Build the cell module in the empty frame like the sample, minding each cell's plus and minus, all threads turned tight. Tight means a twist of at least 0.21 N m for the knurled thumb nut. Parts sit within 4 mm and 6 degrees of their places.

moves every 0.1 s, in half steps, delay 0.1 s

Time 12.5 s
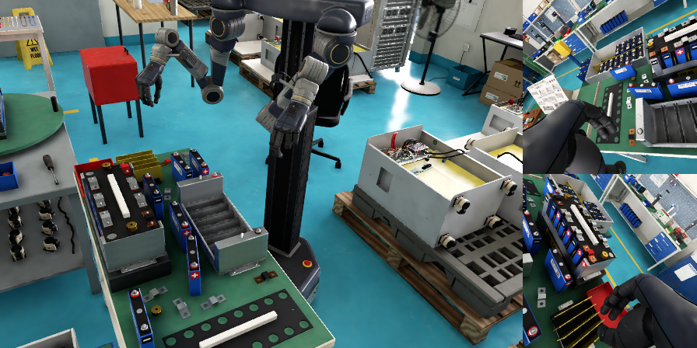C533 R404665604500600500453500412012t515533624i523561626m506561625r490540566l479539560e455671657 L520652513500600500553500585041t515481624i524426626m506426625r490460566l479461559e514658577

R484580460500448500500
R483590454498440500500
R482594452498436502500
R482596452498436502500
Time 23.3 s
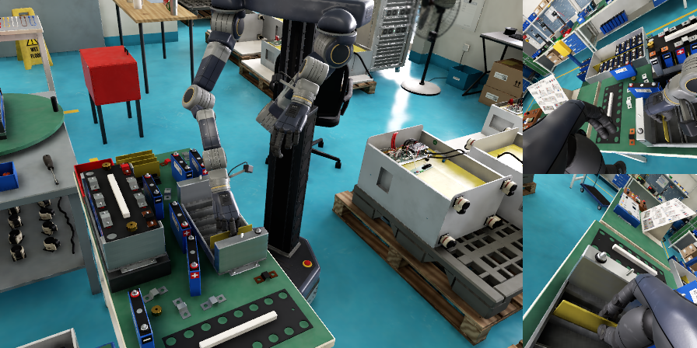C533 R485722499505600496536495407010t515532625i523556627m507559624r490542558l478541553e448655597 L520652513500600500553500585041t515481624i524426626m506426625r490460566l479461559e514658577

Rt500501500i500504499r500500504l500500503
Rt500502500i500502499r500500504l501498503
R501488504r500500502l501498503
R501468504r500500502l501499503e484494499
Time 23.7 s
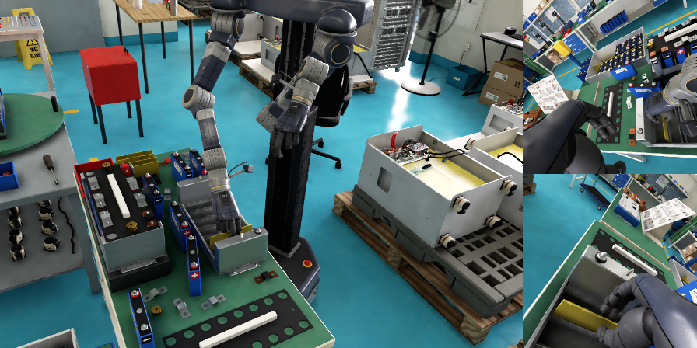C533 R485722499505600497536495407013t515532625i523561626m507560625r490541563l478540557e448655597 L520652513500600500553500585041t515481624i524426626m506426625r490460566l479461559e514658577

R492442510r500500502
R480416520r500500502l500500501
R459420543502498500500r500499501
R434444568
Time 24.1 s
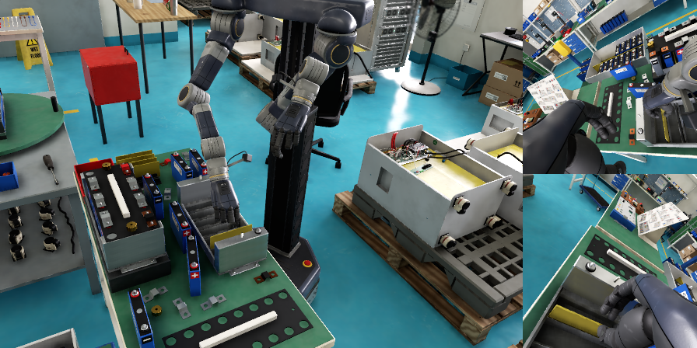C533 R482708502505600496536495407012t515533625i523561625m507560625r490541566l479539560e440656603 L520652513500600500553500585041t515481624i524426626m506426625r490460566l479461559e514658577

R417472584502496502500
R410490589502496502500e473528591
R410498591502496502500e483524591
R410502591502494502500e497522588
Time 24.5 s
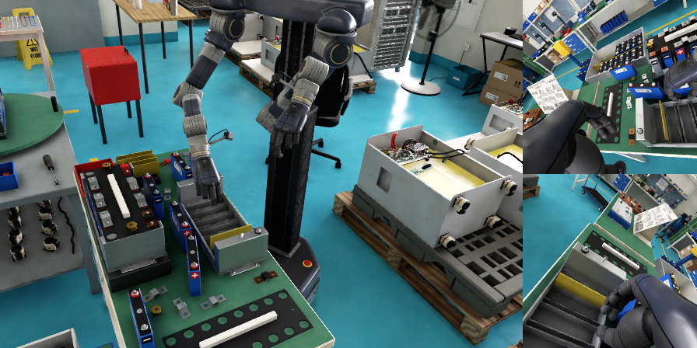C533 R466702518504600497538496407012t515533625i523561625m507560625r490540566l479539560e435661618 L520652513500600500553500585041t515481624i524426626m506426625r490460566l479461559e514658577

R412504591e506520582
R412502591502496502500
R410502589502494502500
R410502589
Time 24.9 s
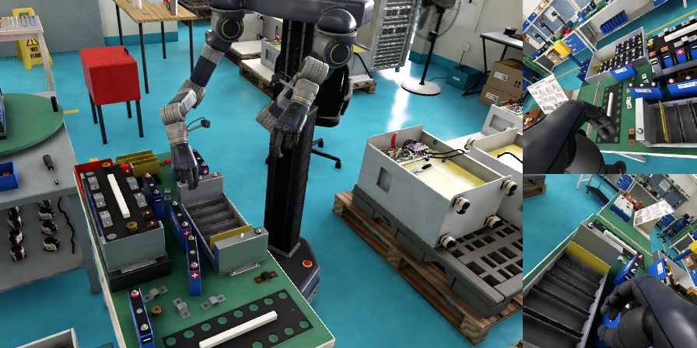C533 R443703540503600497541496409012t515533625i523561625m507560625r490540566l479539560e438667640 L520652513500600500553500585041t515481624i524426626m506426625r490460566l479461559e514658577

R410502591502496502500
R410502591502496502500
R410502589502496502500e491494538
R410502589502494502500
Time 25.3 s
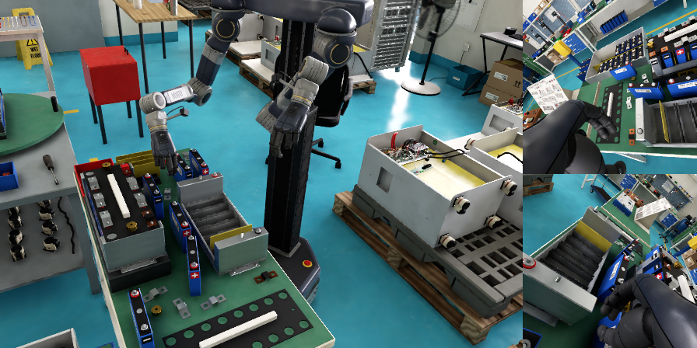C533 R423703559502600498543497410012t515533625i523561625m507560625r490540566l479539560e440667651 L520652513500600500553500585041t515481624i524426626m506426625r490460566l479461559e514658577

R410502591502494502500
R410502589502496502500
R413510586502496502500
R422526579e472478524
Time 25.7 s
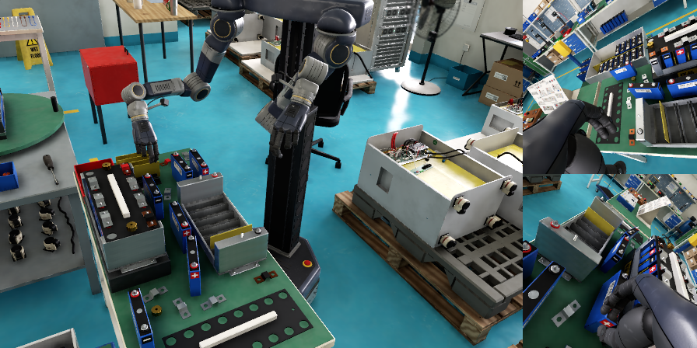C533 R402704579501600499547499412012t515533625i523561625m507560625r490540566l479539560e436664657 L519652513500600500553500585041t515481624i524426626m506426625r490460566l479461559e514658577

R442538558502498502500
R470544532
R492536512
R502516502
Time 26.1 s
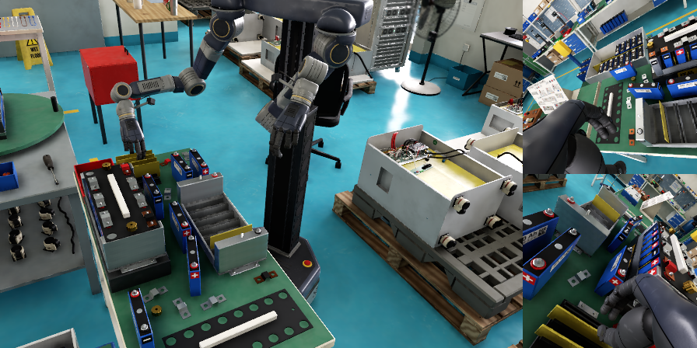C533 R391712590501600500548500412012t515533625i523561625m507560625r490540566l479539560e434662659 L519652513500600500553500585041t515481624i524426626m506426625r490460566l479461559e514658577

R504502499
hold
hold
hold
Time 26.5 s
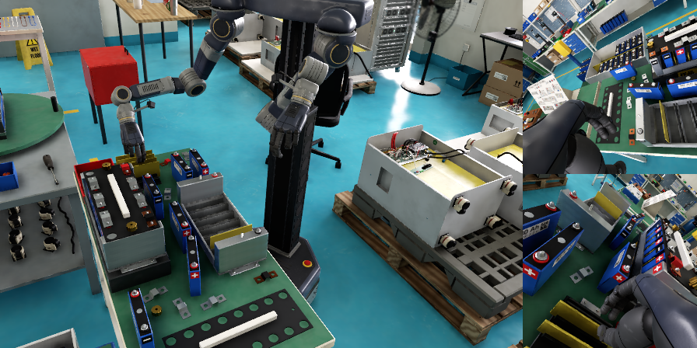C533 R391714589500600500548500412012t515533625i523561625m507560625r490540566l479539560e434662659 L519652513500600500553500585041t515481624i524426626m506426625r490460566l479461559e514658577

hold
R504498499
hold
hold
hold
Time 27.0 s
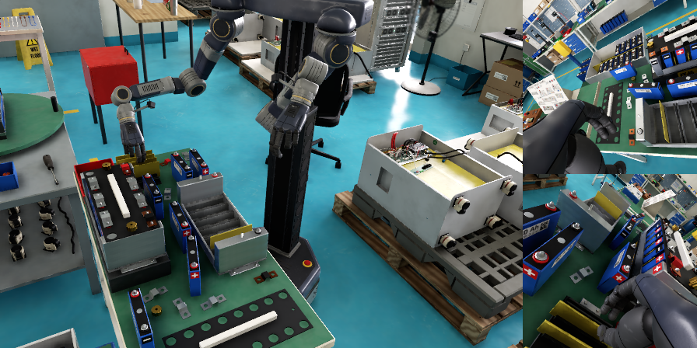C533 R391714589500600500548500412012t515533625i523561625m507560625r490540566l479539560e434663659 L519652513500600500553500585041t515481624i524426626m506426625r490460566l479461559e514658577

R504520501
R504540501
R502542500
R502534500
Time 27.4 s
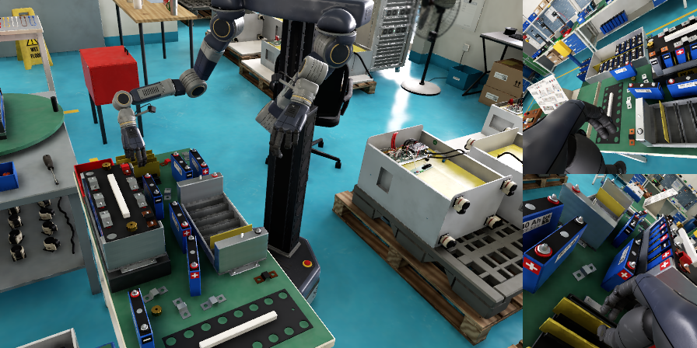C533 R391721589500600500548500412012t515533625i523561625m507560625r490540566l479539560e435663657 L519652513500600500553500585041t515481624i524426626m506426625r490460566l479461559e514658577

R504518501
R502504502
hold
hold
Rt500505500i500496500m500496500
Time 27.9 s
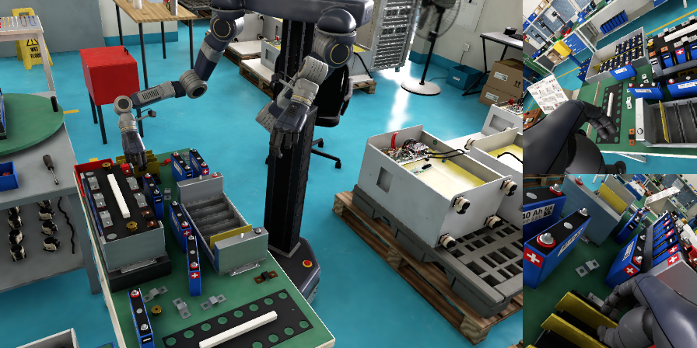C533 R391723589500600500548500412012t515533625i523561625m507560625r490540566l479539560e435663657 L519652513500600500553500585041t515481624i524426626m506426625r490460566l479461559e514658577

Rt500506500m500495500
Rt500506500i500495500m500495500
Rt500506500i500495500m500494500
Rt500505500i500495500m500495500
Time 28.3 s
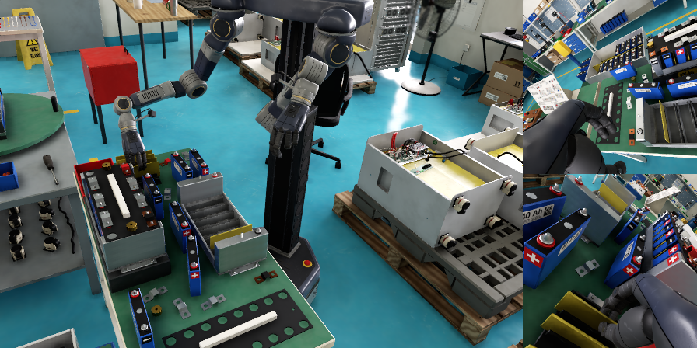C533 R391723589500600500548500412002t515538625i523556625m507556626r490540566l479539560e435663657 L519652513500600500553500585041t515481624i524426626m506426625r490460566l479461559e514658577

Rt500501500i500495500m500499500
R504494501t500506498i500499499m499498498
R504486501t501511496i499498498m499496497r500500497l500500498
R502476500l501500497
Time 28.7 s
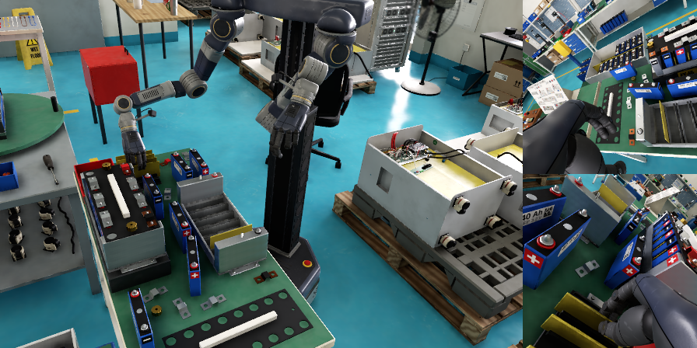C533 R391722589500600500548500412000t515540625i524554625m506554626r490540565l478539559e435664657 L519652513500600500553500585041t515481624i524426626m506426625r490460566l479461559e514658577

R502466500i499496499m500495498r500500497
R502460502r500500497l501501497
R502460500r500500497
R502466500
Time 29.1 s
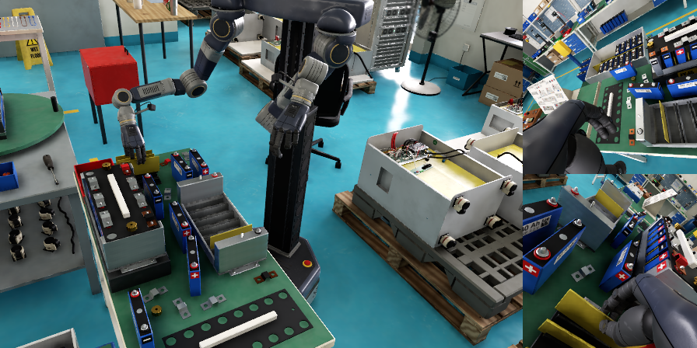C533 R391714589500600500548500412000t515541625i524555626m507554626r490540561l479540555e435663658 L519652513500600500553500585041t515481624i524426626m506426625r490460566l479461559e514658577

R502480502r500501497l500500498e493494507
hold
hold
Rr500501499l500501499
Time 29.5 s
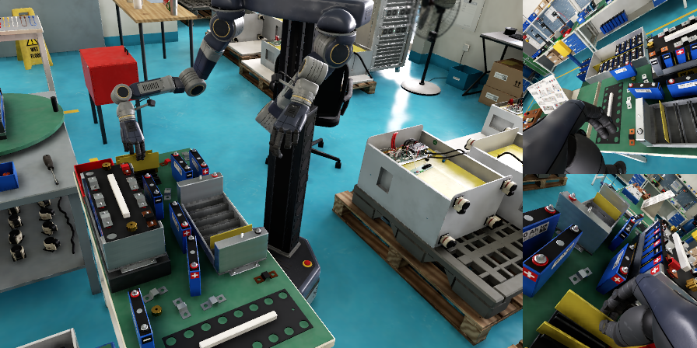C533 R391712589500600500548500412000t515540625i524555626m507554626r490541558l479540553e434662659 L519652513500600500553500585041t515481624i524426626m506426625r490460566l479461559e514658577

R504498499
hold
R504498499
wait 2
R504498501
hold
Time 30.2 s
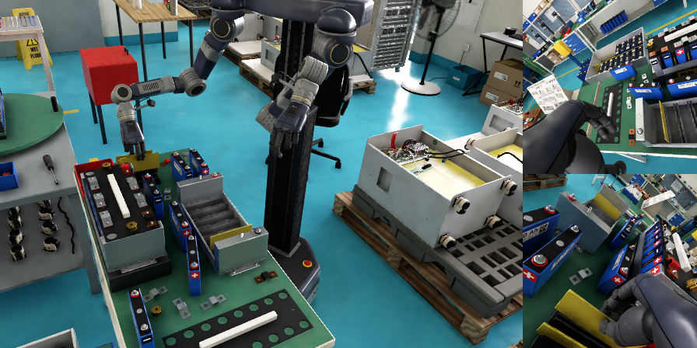C533 R391712589500600500548500412000t515540625i524555626m507554626r490542558l478541553e434662659 L519652513500600500553500585041t515481624i524426626m506426625r490460566l479461559e514658577

hold
R502474500
R504446499
R509418494498500500500
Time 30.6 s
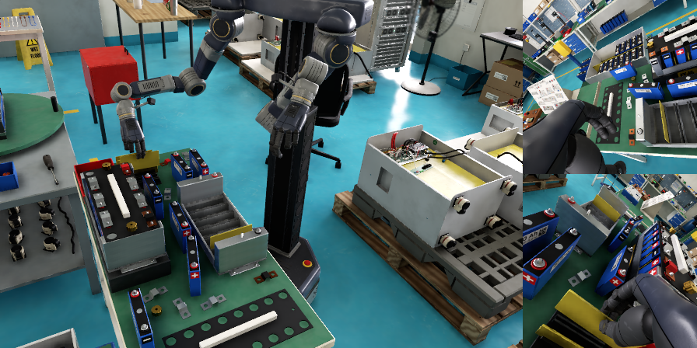C533 R391708589500600500548500412000t515540625i524555626m507554626r490542558l478541553e434662659 L519652513500600500553500585041t515481624i524426626m506426625r490460566l479461559e514658577

R521400484
R548408462e485492497
R572432439498498500500e493500485
R585462426e503508475
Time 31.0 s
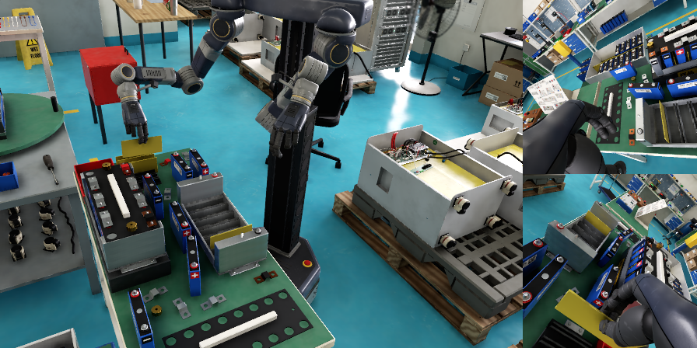C533 R401688581500600499548499413000t515540625i524555626m507554626r490542558l478541553e431661658 L519652513500600500553500585041t515481624i524426626m506426625r490460566l479461559e514658577

R594486418498498502500e510514469
R596494418496498503500e509514466
R596494418e507510462
R594494420496500501500e500504459
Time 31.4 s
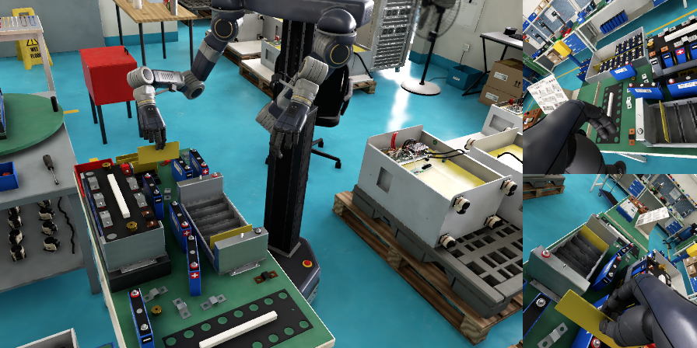C533 R421685562498600497549499413000t515540625i524555626m507554626r490542558l478541553e433663650 L519652513500600500553500585041t515481624i524426626m506426625r490460566l479461559e514658577

R594494420496500501500e495502454
R594494418496498503500e490498447
R594494418495498503500e486492440
R594494418t500508498i499495498r499501499l500500499e485488434
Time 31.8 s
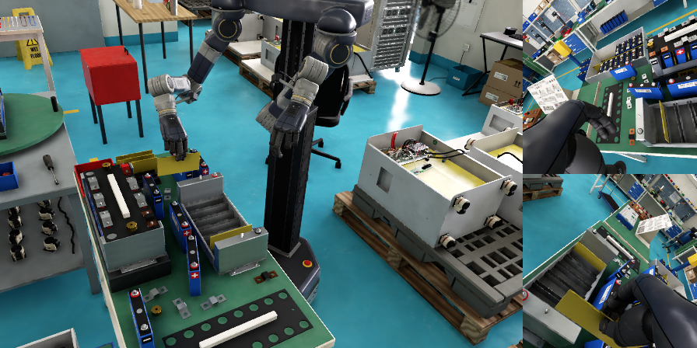C533 R440685546497600495550498414000t515540625i524555626m507554626r490542558l478541553e431663642 L519652513500600500553500585041t515481624i524426626m506426625r490460566l479461559e514658577

R594494418496500501500e487484425
R594494418496500503500e494480418
R592496419495500503500e501476414
R590504419e510476415
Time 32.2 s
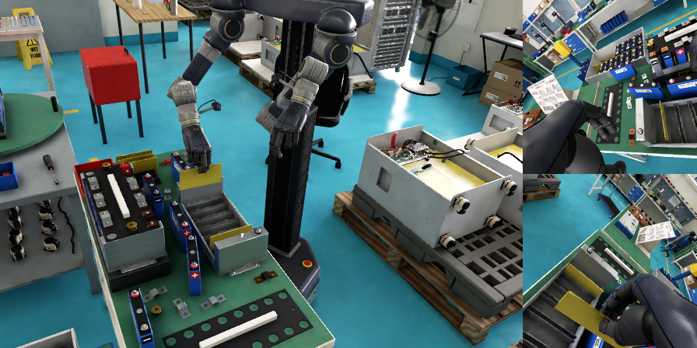C533 R463684525495600493551496414000t515540625i524554625m507554626r490542557l478541552e429658620 L520652513500600500553500585041t515481624i524426626m506426625r490460566l479461559e514658577

R586518422496498501500e521478418
R569554437496498501500e532492445
R549588458496500501500e535506473
R522600479
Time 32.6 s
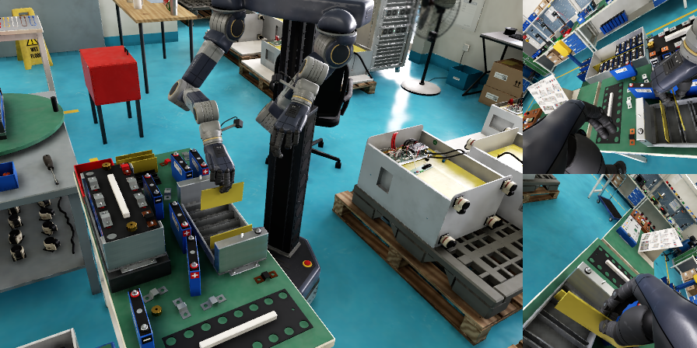C533 R478692512495600492552495415000t515540625i524554625m507554626r490542557l478541552e433655608 L520652513500600500553500585041t515481624i524426626m506426625r490460566l479461559e514658577

R503594495
R496574503
R495550503
R496526503
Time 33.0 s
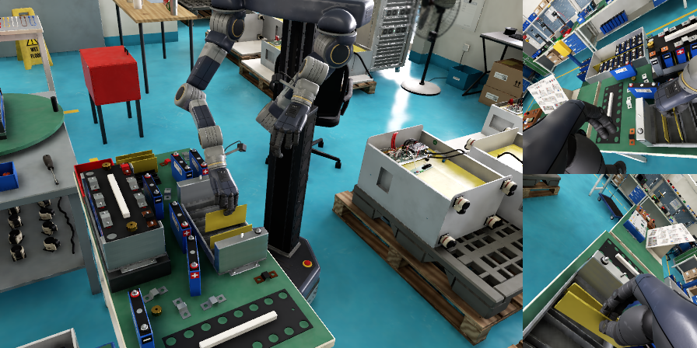C533 R480712510495599491552495414000t515540625i524554625m507554626r490542557l478541552e439659609 L520652513500600500553500585041t515481624i524426626m506426625r490460566l479461559e514658577

hold
R500498502
hold
R500498502
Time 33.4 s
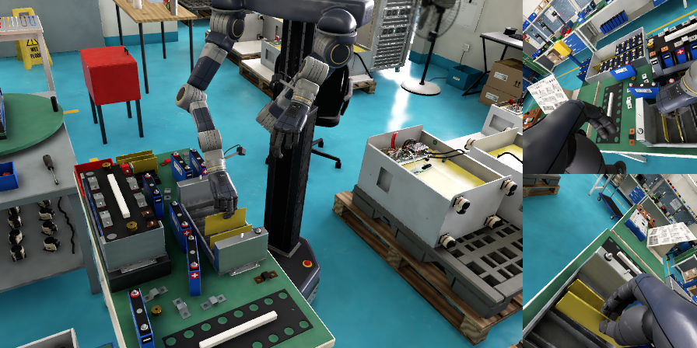C533 R480713510495599491551494414000t515540625i524554625m507554626r490542557l478541552e440659609 L520652513500600500553500585041t515481624i524426626m506426625r490460566l479461559e514658577

hold
R498498502t501510497m499496499
R497498505
hold
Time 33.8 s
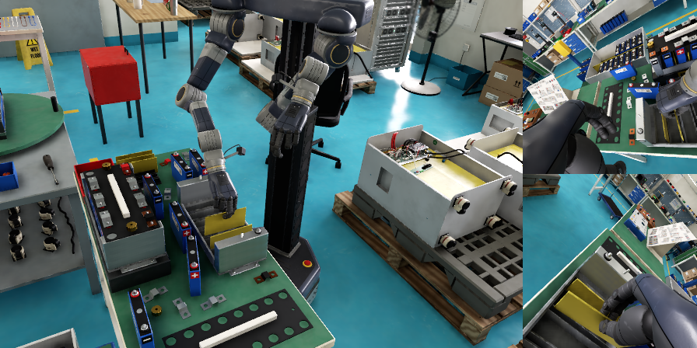C533 R479713511495599491551494414000t515540625i524554625m506554626r490542557l478541552e439659609 L520652513500600500553500585041t515481624i524426626m506426625r490460566l479461559e514658577

hold
hold
R502500502501502504500
R504498499500504508500
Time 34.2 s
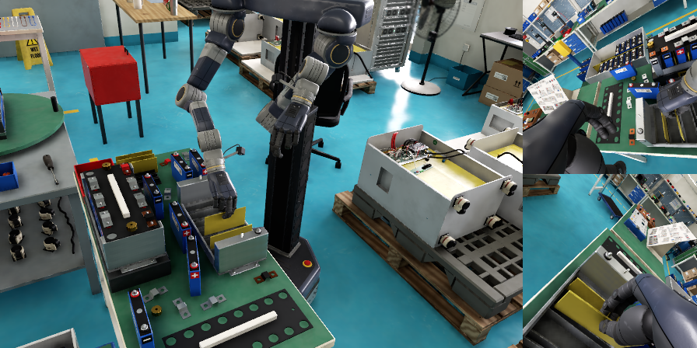C533 R479713511495599491551495414000t515540625i524554625m506554626r490542557l478541552e439659610 L520652513500600500553500585041t515481624i524426626m506426625r490460566l479461559e514658577

R506498499500506508500
R506498501500506508500
R505504503
R505512503
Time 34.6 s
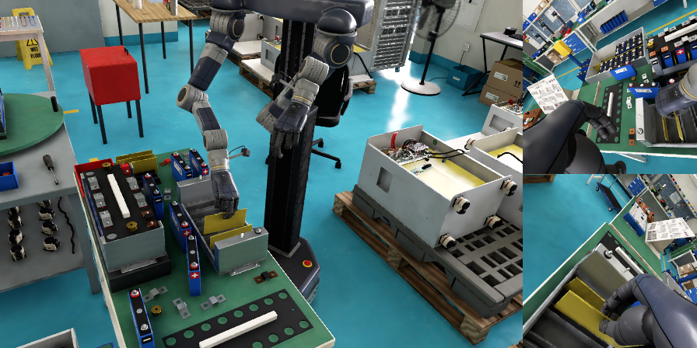C533 R480713510488599491548498412000t515540625i524554625m506554626r490542557l478541552e441659608 L520652513500600500553500585041t515481624i524426626m506426625r490460566l479461559e514658577

R505518503
R505518503500500500500
R501518504502500500500
R498516502502500498500
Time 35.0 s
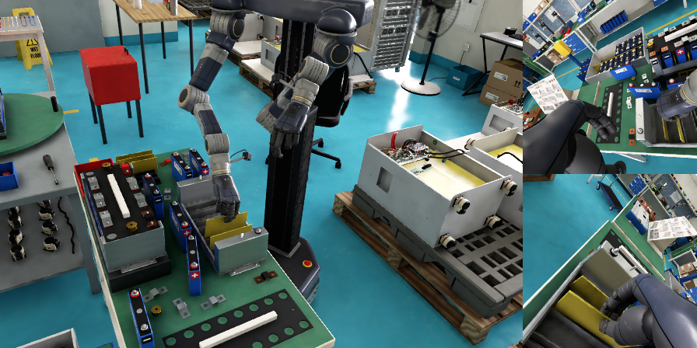C533 R480718511488599492548499412000t515540625i524554625m506554626r490542557l478541552e442660608 L520652513500600500553500585041t515481624i524426626m506426625r490460566l479461559e514658577

R496516499503500493500
R493516497506500489500
R493514497506500489500
R494512499504500491500
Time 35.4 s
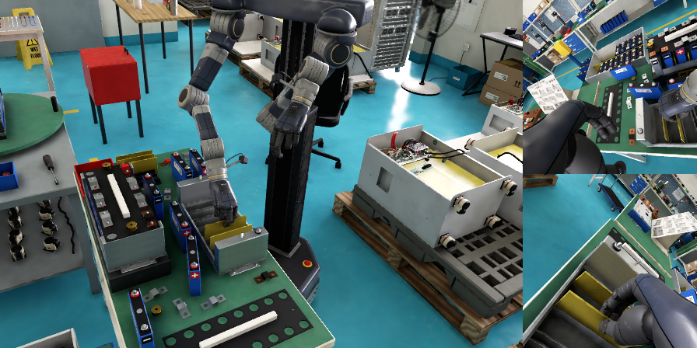C533 R479721510495600496548498412000t515540625i524554625m506554626r490542557l478541552e442659607 L520652513500600500553500585041t515481624i524426626m506426625r490460566l479461559e514658577

R496506501m500495497
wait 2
R500500502t500505498i500498499m500498499
Rt499500500i500500501m500500501
Rt500498500i500502500m500502500
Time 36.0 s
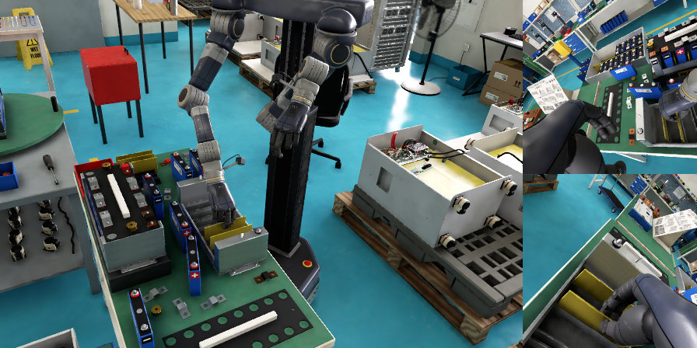C533 R479722510497600496548498412001t515539625i524555626m506555627r490542557l478541552e442659606 L520652513500600500553500585041t515481624i524426626m506426625r490460566l479461559e514658577

Rt500497500i500503500m500503500
Rt500496500i500505500m499504500
Rt500493500i500507500m500506500r500500502l500500502
Rt500495500i500504500r500500503
Rt500497499m500502499r500500504l501498505
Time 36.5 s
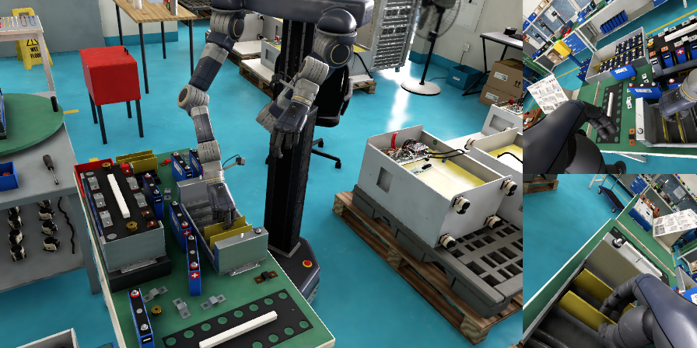C533 R479723510497600497548498412011t515534625i524561626m506560626r490542558l478541553e442659606 L520652513500600500553500585041t515481624i524426626m506426625r490460566l479461559e514658577

Rr500498506
Rr500498504l500500503
R500486502r500498503l500500502e491494498
R500464502r500500502l500500502e485492499
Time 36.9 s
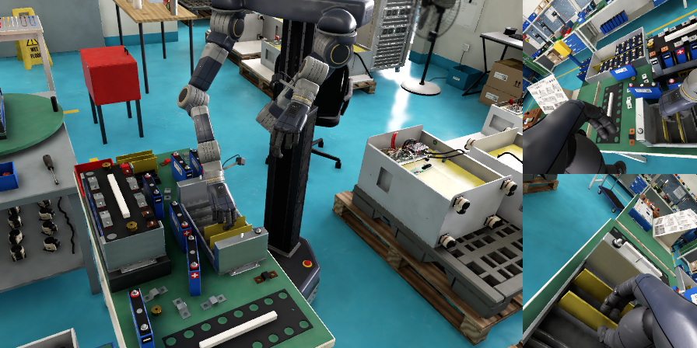C533 R479722510497600497548498412014t515532624i524561626m506561625r490540564l478540557e441658606 L520652513500600500553500585041t515481624i524426626m506426625r490460566l479461559e514658577

R494440509
R482420520t500501500
R463424538l501500501
R442446558
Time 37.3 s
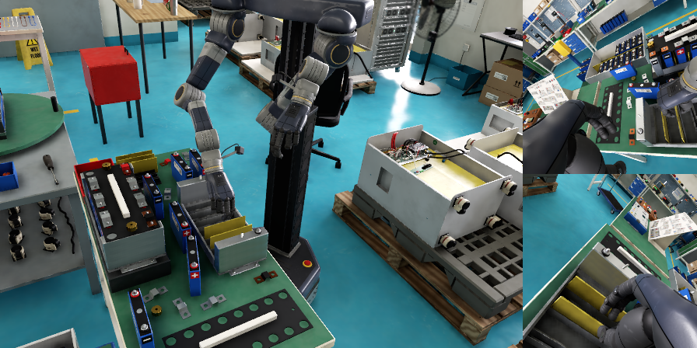C533 R476708513497600496548498412013t515533624i524561626m506561625r490541566l478539559e436659611 L520652513500600500553500585041t515481624i524426626m506426625r490460566l479461559e514658577

R428470571502500498500e477518572
R423490576e487518578
R422500579
R424502578
